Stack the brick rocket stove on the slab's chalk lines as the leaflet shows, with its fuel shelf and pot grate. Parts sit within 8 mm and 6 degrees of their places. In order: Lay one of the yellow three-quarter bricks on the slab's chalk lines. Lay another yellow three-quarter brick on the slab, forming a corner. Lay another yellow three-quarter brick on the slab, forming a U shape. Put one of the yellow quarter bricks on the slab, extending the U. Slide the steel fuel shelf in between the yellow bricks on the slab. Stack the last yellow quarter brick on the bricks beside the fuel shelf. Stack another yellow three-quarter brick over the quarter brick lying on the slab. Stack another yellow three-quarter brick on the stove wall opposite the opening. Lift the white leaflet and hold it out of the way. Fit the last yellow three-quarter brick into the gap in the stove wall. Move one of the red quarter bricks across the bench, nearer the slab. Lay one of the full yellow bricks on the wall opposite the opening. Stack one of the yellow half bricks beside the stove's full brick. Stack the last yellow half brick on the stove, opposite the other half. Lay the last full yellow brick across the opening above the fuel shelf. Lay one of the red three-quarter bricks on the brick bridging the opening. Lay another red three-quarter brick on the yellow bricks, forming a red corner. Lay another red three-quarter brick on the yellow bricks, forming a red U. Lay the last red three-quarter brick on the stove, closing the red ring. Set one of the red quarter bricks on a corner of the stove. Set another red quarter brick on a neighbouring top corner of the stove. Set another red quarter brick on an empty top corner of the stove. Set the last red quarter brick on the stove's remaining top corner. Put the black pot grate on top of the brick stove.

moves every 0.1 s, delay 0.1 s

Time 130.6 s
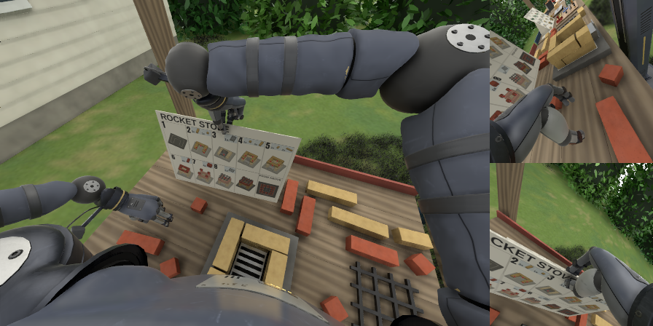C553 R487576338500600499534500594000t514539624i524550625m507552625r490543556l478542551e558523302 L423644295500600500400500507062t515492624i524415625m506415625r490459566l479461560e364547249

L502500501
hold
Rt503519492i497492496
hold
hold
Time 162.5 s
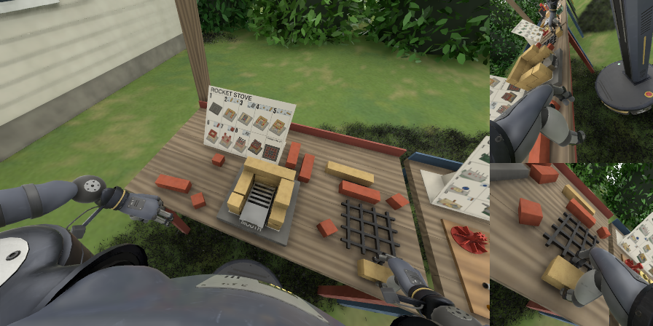C554 R609658257500600499535501594041t515519624i524575625m506575625r490540560l479540554e633549194 L423644295500600500400500507065t515493624i524413625m506413625r490459566l479461560e364547249

R498472504500498500500r500501497l500501498e494479486
R495460508500495500500e491473485
R490456519500489500500t504541484i497478494m499478492l500501498e492476490
R485458531500483500500t504541485m499478493r499501499e498481502
R479463543500477500500e506492517
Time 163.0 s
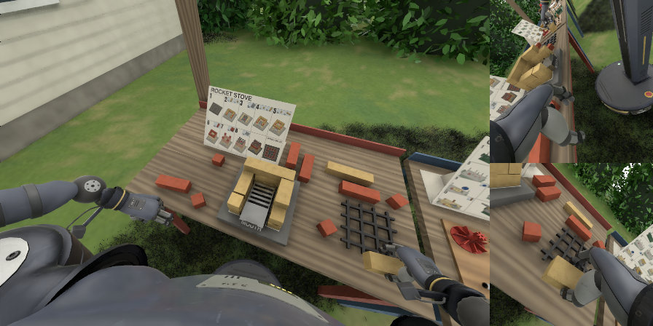C553 R606640263500600499523501597042t515519624i524575625m506575625r491541557l478541552e630539188 L423644295500600500400500507065t515493624i524413625m506413625r490459566l479461560e364547250

R473469552500472500500
R468473555501470500500t504540486m500479493r500502499l500501500
R464473554501471500500t503539486i498479495
R461473552501472500500m500480493
R457473548501472501500t503538487
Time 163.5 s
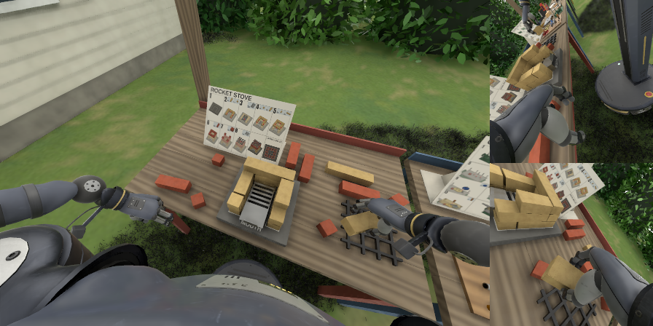C554 R589625291501600499472501596042t515519624i523575625m506575625r490543556l478542551e636544203 L423644295499600500400499507065t515493624i524413625m506413625r490459566l479461560e364547249

R453474545501473501500
R451475542501474500500e494542568
R447478538501476500500e487533572
R444482535501479500500
R440488530500481500500
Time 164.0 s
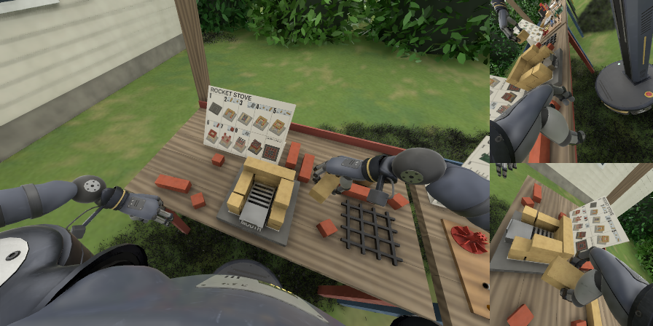C554 R562612314501600500430500571042t515519624i523575625m506575625r490543556l478542551e636568237 L423644295499600500400499507065t515493624i524413625m506413625r490459566l479461560e364547249

R438492525500482501500
R436498521501485501500
R434503517501487500500
R434507513501489500500t503537487i499480495
R435510510501491501500e454509541
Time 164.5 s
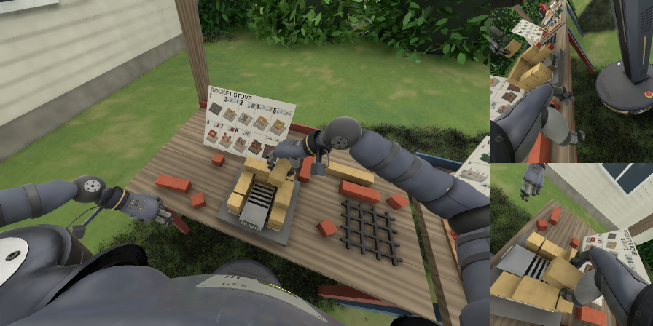C554 R527611327501600500412501547042t515519624i523575625m506575625r490543556l478542551e616579272 L423644295499600500400499507065t515493624i524413625m506413625r490459566l479461560e364547249

R443511505500493501500
R453511502500495500500
R468508501
R481504500501499501500
R492502500
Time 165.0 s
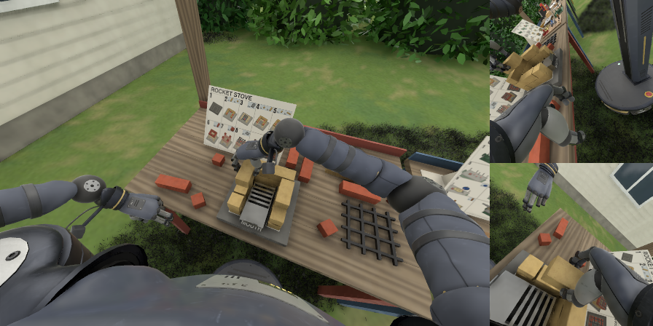C554 R502617330501600500407501538042t515518624i525575625m507575625r490543556l478542551e595583288 L424644295500600500400500507065t515493624i524413625m506413625r490459566l479461560e364547249

R498500499
hold
hold
hold
hold
R500503500
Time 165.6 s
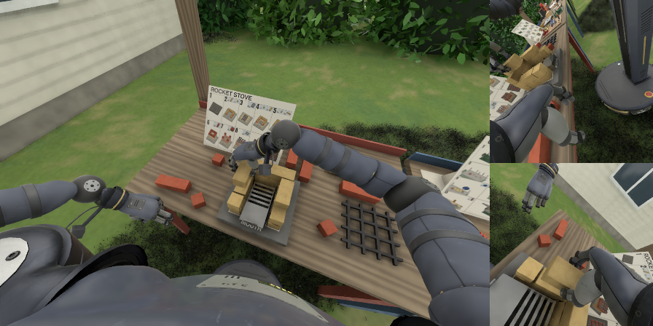C554 R500617330501600501407500537042t515518624i525575625m507575625r490543556l478542551e594584289 L423644295500600500400500507065t515493624i524413625m506413625r490459566l479461560e364547249

R500508500500501500500
R500514500
R500517500
R500518500
R500517500
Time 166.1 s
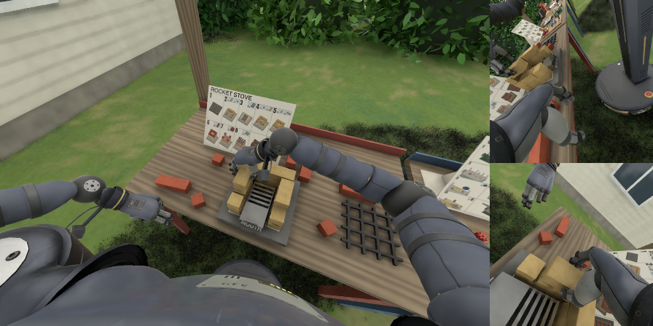C554 R500624330501600501407500538042t515518624i525575625m507575625r490543556l478542551e593587287 L423644295500600500400500507065t515493624i524413625m506413625r490459566l479461560e364547249

R500512499
R500509499t503528492i498486497m499485496
R500506500t501510499i499495500m500495499
R500502500t500499500i500501500m500501500
Rt500498500i500502500m500502500
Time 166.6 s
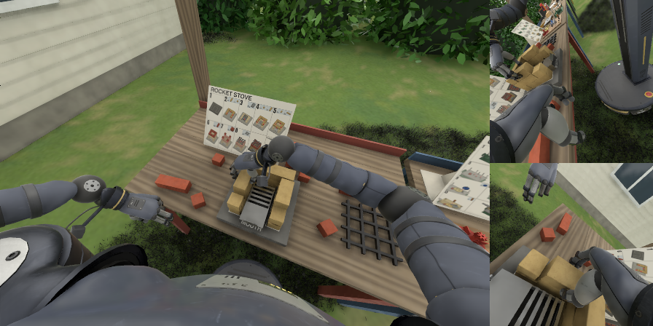C553 R500630330500600501407500538043t516517624i525575626m507575626r490543556l478542551e593590286 L423644295500600500400500507065t515493624i524413625m506413625r490459566l479461560e364547249

Rt500498500i500503500m500503500
Rt500497500i500504500m500504500
Rt500490500i500510500m500510500r500498504l501498503
Rt500492500i499507500m500506500r500499504l500499503
Rt500496500i499504500r500498507l501498505
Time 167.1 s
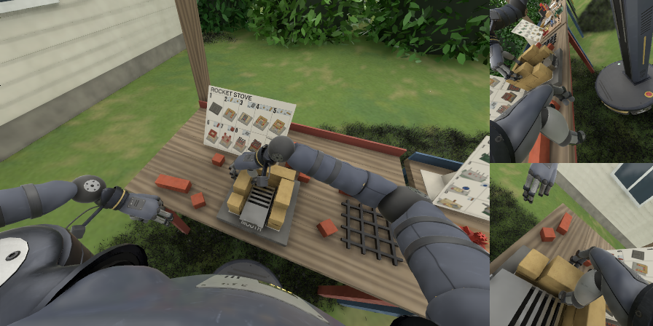C554 R500630330501600501408500538058t515510624i525583626m507583626r490542558l478541552e593590286 L423644295500600500400500507065t515493624i524413625m506413625r490459566l479461560e364547249

R500499500m499500500r500500504l500499503
R500494500r500500504l500500502 L500499503500497500500
R501487500r500500502l500500502 L500497508500493500500
R503479500500501500500r500500502 L499496515500487500500
R508475501500503500500t500498500i500502500m500502500r500500502 L498495522500481500500
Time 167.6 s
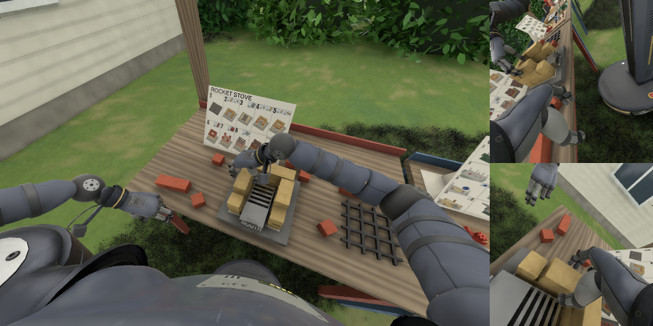C554 R500627330501600501408500538062t515508624i524585626m506585626r490541564l478540557e593589286 L423643297500600500400500499065t515493624i524413625m506413625r490459566l479461560e364547249

R518474504500507500500r500500502l500500502 L498494529500475500500
R529476506499511500500r500499501 L498495533500471500500
R541482509499515500500r500499501e528487487 L498497535501470500500
R550489510500518500500m500501500l501499501e533489480 L498498534501470501500
R550493510500518500500 L498500531500473500500
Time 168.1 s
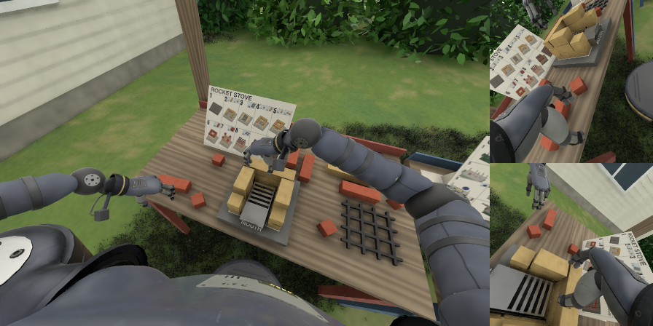C554 R516615333501600500417500556065t515507624i524587626m506587626r490540566l478540559e603583284 L422641315499600500413499451065t515493624i524413625m506413625r490460566l479461560e364547251

R545496509500517500500 L499502527500476500500
R543498509500516499500 L499504526500477500500
R543500509500516499500 L498506526500478500500
R544503509500517500500 L498507526500477500500
R548506510500518500500 L498507526501477500500
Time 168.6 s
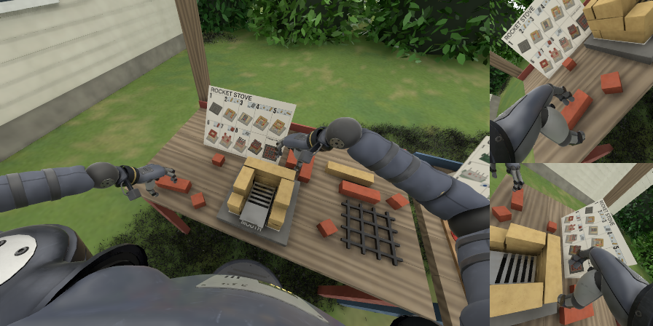C554 R541613338501600500440500580066t515506624i524587626m506587626r490540566l479539560e617580272 L421643330500600499443499418065t515493624i524413625m506413625r490460566l479461560e365549259

R554512511500520500500 L498508525501478500500
R557517512500522500500 L499508522500481500500
R558521512500522500500e513498477 L499505516500486501500
R558523512500521499500 L499503509501492501500
R558525511500521499500 L499501503501497500500
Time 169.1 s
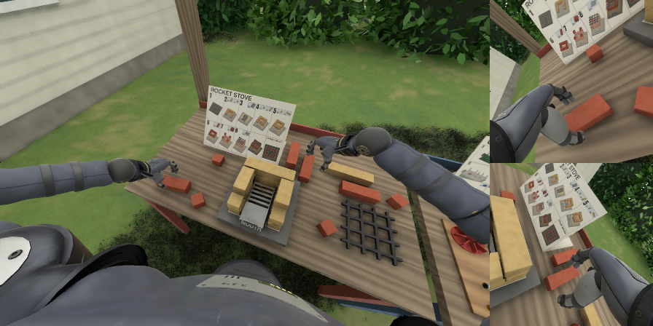C554 R572622345500600500475500597066t515506624i524587626m506587626r490540566l479539560e625579258 L421647341499600499474499404065t515493624i524413625m506413625r490459566l479461560e367554270

R557526510500522500500
R556526511500522500500
R556527512500521499500
R555527512500520499500
R551526511501519499500
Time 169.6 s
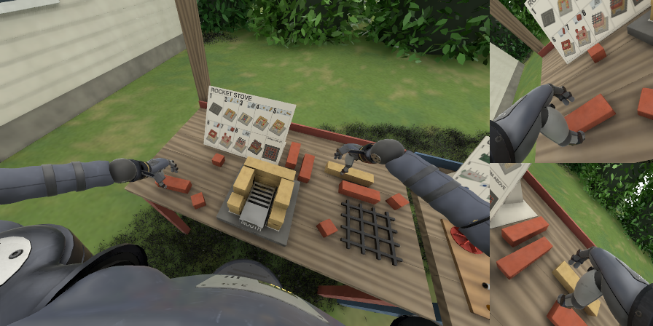C553 R603637351500600499516501599066t515506624i524587626m506587626r490540566l479539560e627582252 L420647341500600500475500403065t515493624i524413625m506413625r490459566l479461560e367554271

R543523509501517499500e496505504
R532518506500513500500 L500500500
R521511505500508500500
R512507503500505499500
R505503501
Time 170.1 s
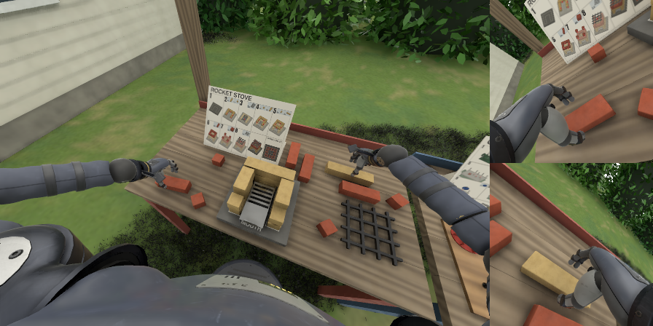C554 R622647355500600499540501592066t515506624i524587626m506587626r490540566l479539560e625584253 L420647341500600500475500403065t515493624i524413625m506413625r490459566l479461560e367554270

hold
hold
hold
R500506500
R500512500
R499517500
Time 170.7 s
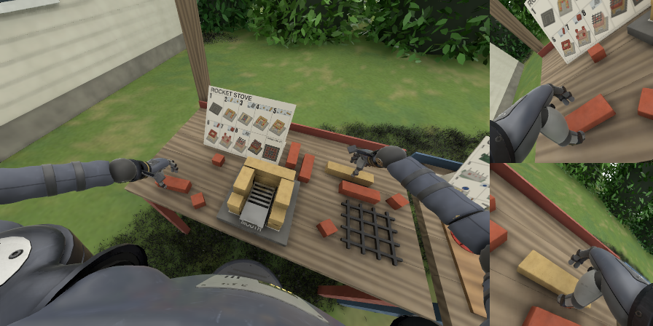C553 R623649355500600499541501591066t515506624i524587626m506587626r490540566l479539560e625585254 L420647342500600500475500403065t515493624i524413625m506413625r490460566l479461560e367554271

R500520500t500504500i500497500m500496500
R500518500t500512500i500489500m500488500
R500514499i500489500m500488500
R500508499t500511500i500488500m500488500
R500504500t500509500i500494500m500498500
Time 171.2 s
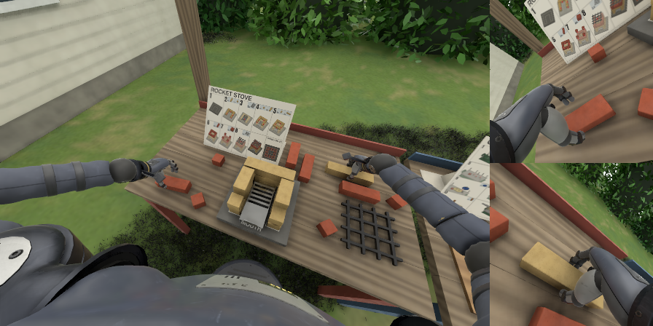C554 R623658355501600499541501591046t515516625i524578626m506577626r490540566l479539560e622589255 L420647341500600500475500403065t515493624i524413625m506413625r490459566l479461560e367554270

Rt501513498i499493499m500492498r500500499l500500499
Rt502530492i498485497m500485495r500500497l500500497
Rt504543484i498478494m499478492l501500497
Rr500500497
Rt505544483i498475493m499475491r500500497l501501497
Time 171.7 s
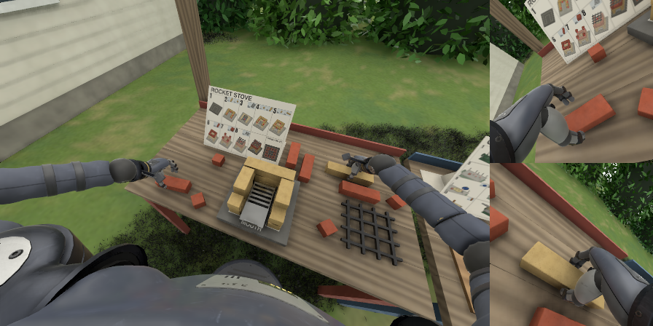C553 R623658355501600499541500591042t515519624i524575626m506576625r490540564l479539557e622589255 L420647342500600500475500403065t515493624i524413625m506413625r490459566l479461560e367554271

Rr500500497
R500501500r500500497
R500495500t504543483m500476491r500500497l500500498
R499488500t504541484i497477494m500477492l500500498
R498473500t504539485i498478494m499478492r500501497l500500498
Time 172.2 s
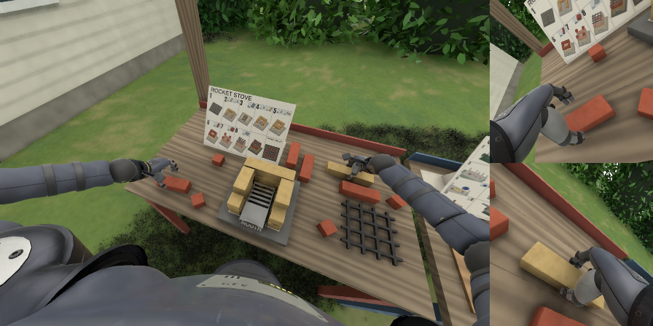C554 R623658354500600498541501591042t515519625i524575626m507575625r491540559l479540554e622589255 L420647341500600500475500403065t515493624i524413625m506413625r490459566l479461560e367554270

R495459498t503537487i498480495m499480493l500501498
R486449494t503535488e513481493
R476448490t503535489m499481494r499501499e512481493
R466452486i497481496l500501499e509485493
R458458481500499501500t503534489r499501499e506490495
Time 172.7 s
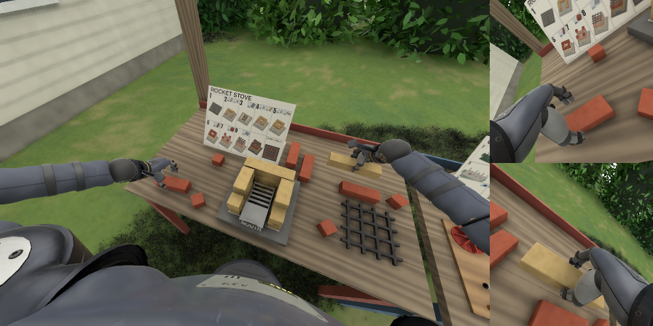C554 R615636351501600499541500591042t515518625i524575626m506575626r490541557l479541552e627582252 L420647341500600500475500403065t515493624i524413625m506413625r490460566l479461560e367554270

R453461479e504493499
R450463478e501495504
R449465477500499500500i499481495m500482494r500502499e498496509
R448467477e494498515
R446472476e490503520
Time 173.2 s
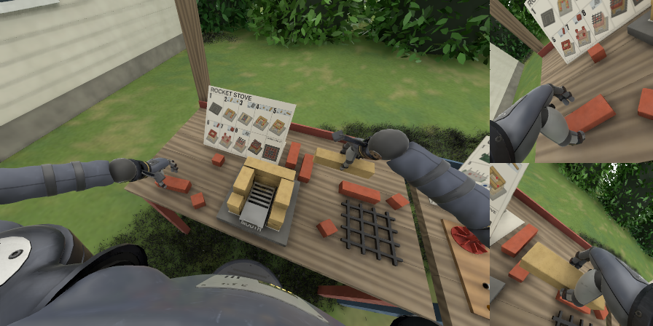C554 R589617339501600500540500592042t515518624i523575626m506575626r490543556l478542551e628578252 L420647341500600500475500403065t515493624i524413625m506413625r490459566l479461560e367554270

R445477476e486505525
R443484475499499500500e481508530
R441490475e476512533
R440496474e469513536
R440499474500499500500e468503539
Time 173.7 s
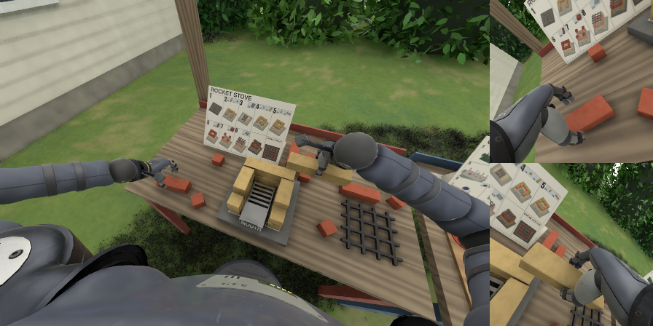C554 R558608326501600500539500592042t515518624i524575626m506575626r490543556l478542551e619582266 L420647341500600500475500403065t515493624i524413625m506413625r490459566l479461560e367554270

R440502474e468489543
R441504474499499501500e462482544
R443507474e457476544
R446509475e452473541
R454510479500500500500e454476533
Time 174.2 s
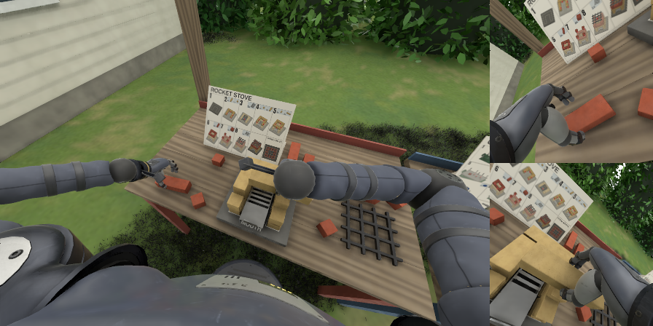C554 R526612312500600499538500593042t515518624i524575626m506575626r490543556l478542551e599577289 L420647341500600500475500403065t515493624i524413625m506413625r490460566l479461560e367554270

R463510483500499500500e460483523
R475507487e471488514
R485503492e481488509
R494500497e492493504
R499498499e498498501
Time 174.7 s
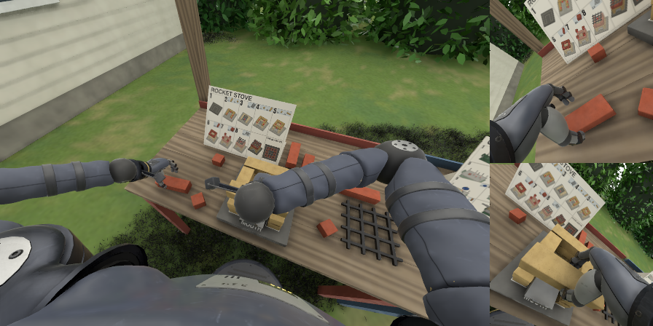C554 R511617305501600500537500593042t516518624i524575626m506575626r490543556l478542551e579568301 L420647341500600500475500403065t515493624i524413625m506413625r490459566l479461560e367554270

Re500499500
hold
hold
R500498499
hold
R500498499
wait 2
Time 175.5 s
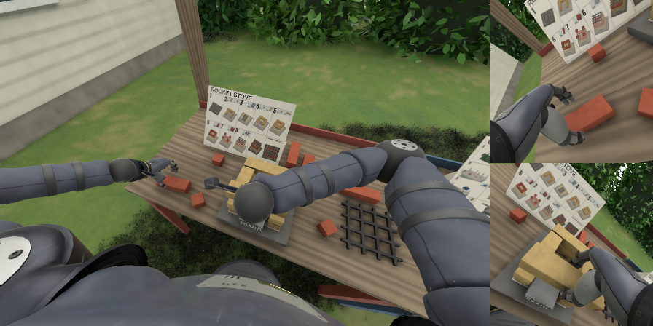C554 R511617305500600499537500593042t515518624i524575626m506575626r490543556l478542551e579568301 L420647341500600500475500403065t515493624i524413625m506413625r490459566l479461560e367554270

R500502499e500496501 L500505499
R500507499e500493502 L501512499
R500513500e499493502 L501517499
R500516500e497493502 L500520499t500495500i500504500m500504500
R501517499e498498501 L500518500t500487500i500512500m500512500
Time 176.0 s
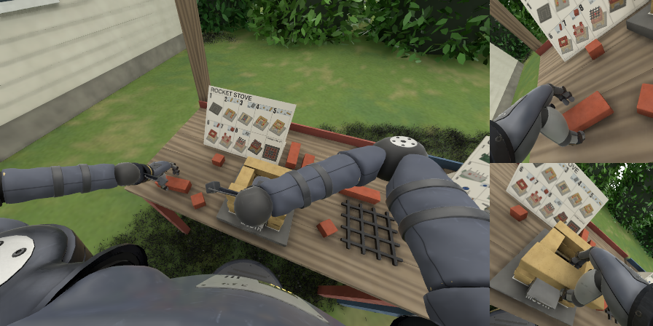C554 R511623305501600499537500593042t515518624i524575626m506575626r490543556l478542551e578566301 L421653341500600500475500403065t515493624i524413625m506413625r490459566l479461560e368555273

R501515499e499505499 L500514499m500512500
R500511499e499506499 L500508499500499500500t500489500i500512500m500512500
R500509499t502526493i498486497m499486496e499502500 L500503499t500499500i500501500m500502500
R500506500t501509499i499495499m500495499e500501500 Lt501486498i499507499m500507498r500500499l500500499
R500501500t500499500i500501500m500501500e501500500 Lt503469491i498515496m500514495r500500497l500500497
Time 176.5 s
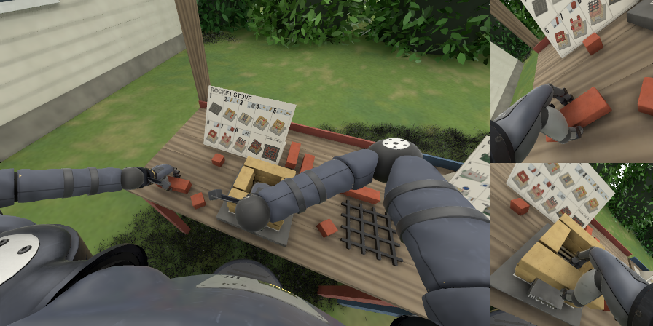C554 R511630305500600499537500593042t515517624i524575626m506575626r490543556l478542551e577567302 L420658341500600500476500403045t515484625i524424626m506424626r490460566l479461560e369557276

Rt500498500i501502500m500502500e501500500 Lt505457484i497523494m499521492
Rt500498500i500504500m500504500 L500501500r500500497
Rt500497500i500504500m500504500 Lt505457484i498525494m499523492r500500497l501499498
Rt500490500i500510500m500510500r500498504l500499504 Ll501499498
Rt500493500i500507500m500507500l500499503 Lr500500497l501499498
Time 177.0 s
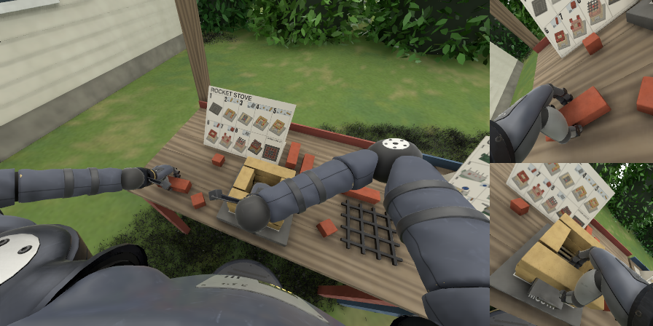C553 R511631305500600500537500593051t515513625i524579626m506579626r490543556l478542551e577567302 L421658342500600500476500403041t515481624i524424625m506424625r490460561l479460556e369558277

Rt500496500i500504500m500504500r500498507l501498506 Lt505457483r500500497l500500498
R500500501t500501500l500500503
Rr500500504l500500503 Lt504458484i497523494r500499497l500500498
Rr500500502l500500502
Rr500500502 Lt504459485m500522493l500499498
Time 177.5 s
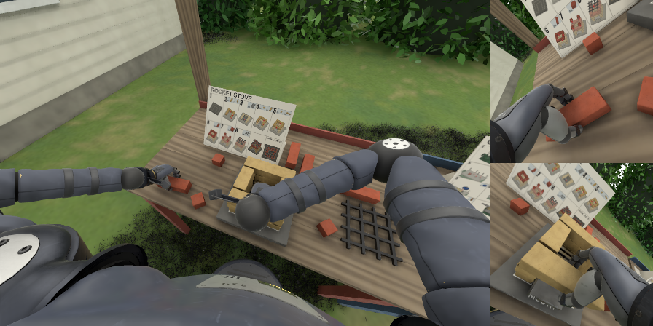C553 R511631305500600499537500593062t515508625i524585626m506585626r490541563l478540557e577567302 L421658342500600500476500403041t515481624i524425625m506424625r490459558l479460553e370557277

hold
Rr500500502l501500501 Lt505460485r499499499
R500496500r500499501 L500498500
R500490500 L500491499
R502482501l500499501 L502480500t504461486i497522495m499521493r500499499
R506475501e508483501 L505466502501501500500
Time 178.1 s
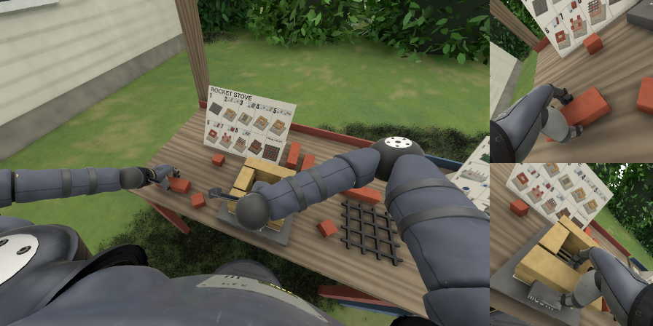C554 R511628305500600499537500593061t515509625i524585626m506585626r490540566l479540559e578566301 L421656341500600499476499403042t516481624i524425625m507425625r490458556l478459551e369557275

R516473504500501500500t500498500i500502500m500502500e516475499 L513456502t503462487i498521495m499520493
R529475508500502500500e527466494 L523451503500502500500t503463487
R542481513500503500500e541463487 L535454504500504500500
R554488516500503500500e555471475 L546459506500504500500t503464488i498520495m499519494e501501506
R562494515500504500500e561483463 L554463505500505500500t503465488e510503530
